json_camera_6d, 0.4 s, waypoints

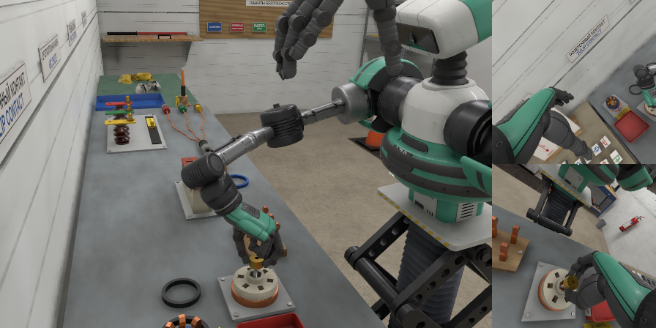R 20 193 834, -3 92 38, 100 5 -5, 24, tips 15 28 123, 24 67 125, 6 67 124, -10 42 56, -22 42 51. L 98 -104 424, -2 92 39, 99 -3 12, 96, tips 15 12 123, 21 -106 124, 4 -106 125, -13 -107 122, -28 -104 102. Base. Camera 591, 2 -92 -39
{"right": {"position": [0.020, 0.193, 0.834], "rotation": [0.064, -0.378, 0.924, 0.998, 0.051, -0.049], "gripper": 0.024, "thumb": [0.015, 0.028, 0.123], "index": [0.024, 0.067, 0.125], "middle": [0.006, 0.067, 0.124], "ring": [-0.010, 0.042, 0.056], "little": [-0.022, 0.042, 0.051]}, "left": {"position": [0.098, -0.104, 0.424], "rotation": [-0.118, -0.393, 0.912, 0.993, -0.028, 0.117], "gripper": 0.096, "thumb": [0.015, 0.012, 0.123], "index": [0.021, -0.106, 0.124], "middle": [0.004, -0.106, 0.125], "ring": [-0.013, -0.107, 0.122], "little": [-0.028, -0.104, 0.102]}, "base": [0.000, 0.000, 0.000]}

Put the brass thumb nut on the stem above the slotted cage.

{"right": {"position": [0.019, 0.201, 0.839], "rotation": [0.067, -0.377, 0.924, 0.997, 0.051, -0.051], "gripper": 0.009, "thumb": [0.016, 0.042, 0.119], "index": [0.023, 0.059, 0.123], "middle": [0.006, 0.061, 0.122], "ring": [-0.010, 0.043, 0.056], "little": [-0.021, 0.040, 0.053]}, "left": {"position": [0.098, -0.104, 0.423], "rotation": [-0.125, -0.397, 0.909, 0.992, -0.027, 0.125], "gripper": 0.096, "thumb": [0.015, 0.012, 0.123], "index": [0.021, -0.106, 0.124], "middle": [0.004, -0.106, 0.125], "ring": [-0.013, -0.107, 0.122], "little": [-0.028, -0.104, 0.102]}, "base": [0.000, 0.000, 0.001]}
